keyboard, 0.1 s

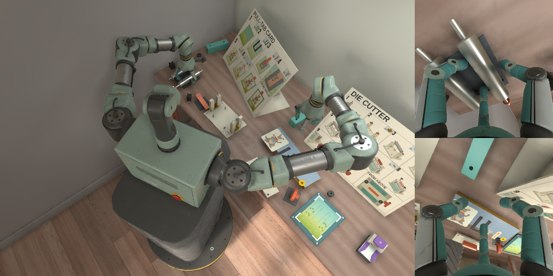R 416 980 622, 0 100 0, 54 0 -84, 66, tips 0 -41 146, 36 21 147, -35 20 147. L -118 1089 988, 0 100 0, 64 0 -77, 66, tips 0 41 147, 36 -21 147, -35 -21 146. Base. Camera 1110, -1 87 49, 100 1 0

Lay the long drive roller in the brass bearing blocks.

L> x9 thumb 0 -6 0 index -5 3 0 middle 5 3 0
